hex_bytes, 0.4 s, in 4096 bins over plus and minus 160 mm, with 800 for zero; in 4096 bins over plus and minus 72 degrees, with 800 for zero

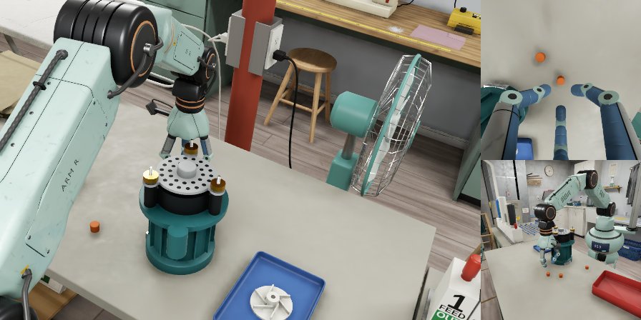R -39 650 879, 0 100 1, 79 -1 61, 37, tips 0 -27 147, 23 14 146, -23 13 147. Base. Camera 733, 8 58 81, 99 -13 0

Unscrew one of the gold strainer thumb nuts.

8027FB34B7FA804A2BBCC800800800800800800800800800800800800
